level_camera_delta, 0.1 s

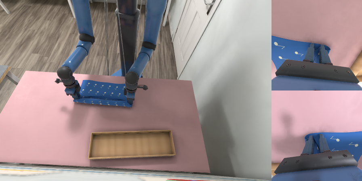R -373 824 425, 0 99 -14, 7 14 99, 22. L -1 823 401, -1 99 -14, -7 -14 -99, 22. Camera 1624, 3 86 51, 100 -4 0

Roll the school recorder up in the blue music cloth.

R500488507500500500500 L500489506500500500500
